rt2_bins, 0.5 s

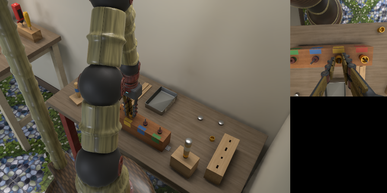R 368 296 919, 0 0 -100, -25 97 0, 20. Camera -124 -368 1871, 46 53 -72, 76 -65 1

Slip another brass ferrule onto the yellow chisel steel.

0 128 128 128 128 128 128 190
